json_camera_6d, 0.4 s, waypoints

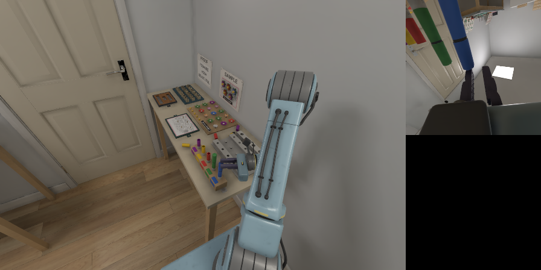R 81 107 679, -100 2 9, -5 66 -75, 16. Camera 663, 0 -75 -66
{"arm": {"position": [0.081, 0.107, 0.679], "rotation": [0.071, 0.749, 0.659, -0.051, 0.663, -0.747], "gripper": 0.016}}

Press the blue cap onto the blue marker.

{"arm": {"position": [0.083, 0.091, 0.693], "rotation": [0.073, 0.748, 0.659, -0.051, 0.663, -0.747], "gripper": 0.034}}
